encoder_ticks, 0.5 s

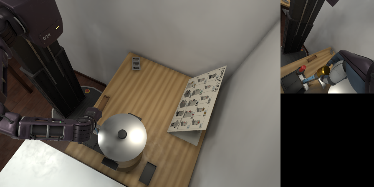R joints 83 52 -97 84 125 -75 -92, 456 -190 346, 0 0 -100, -44 90 1, 15, tips 12 20 104, 12 55 105, 5 38 53, -9 36 47, -18 35 42. Torso joints 863. Base. Camera 748 -350 1152, -21 42 -88, 85 53 5
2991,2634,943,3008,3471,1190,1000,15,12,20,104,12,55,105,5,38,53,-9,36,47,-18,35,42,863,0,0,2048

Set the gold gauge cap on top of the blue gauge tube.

2999,2630,920,3004,3481,1203,990,0,14,40,98,16,35,98,5,38,53,-9,35,48,-18,35,42,863,0,0,2048
